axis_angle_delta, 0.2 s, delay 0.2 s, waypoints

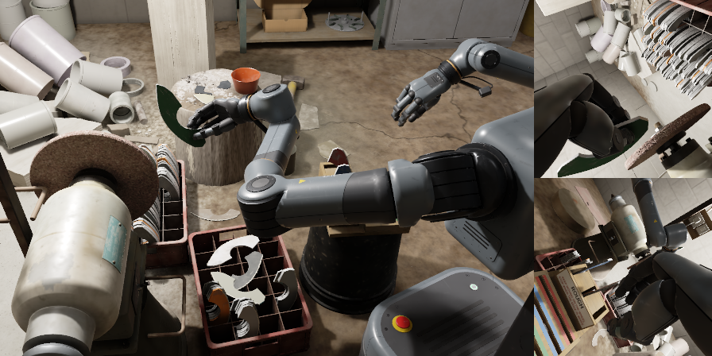R 483 -98 575, 28 23 -93, -8 97 22, 31, tips 17 23 124, 26 70 125, 6 71 125, -13 40 66. L 661 410 575, 8 92 -39, -97 17 19, 0, tips 17 -38 123, 24 -52 125, 6 -54 124, -13 -48 121. Base. Camera -305 760 1302, 66 -38 -65, -48 -88 2

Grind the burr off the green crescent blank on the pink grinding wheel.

right position: 0.6 3.1 2.0; rotation: 0.29 -0.57 0.77 17.5; thumb: 0.0 0.0 0.0; index: 0.0 0.0 0.0; middle: 0.0 0.0 0.0; ring: 0.0 0.1 -0.1
left position: -1.6 -2.0 2.0; rotation: -0.96 0.12 0.27 17.3; thumb: 0.6 -3.0 -1.5; index: -0.2 2.2 -1.1; middle: 0.0 1.3 -0.8; ring: 0.0 0.0 0.0
base: 0.0 0.0 0.0
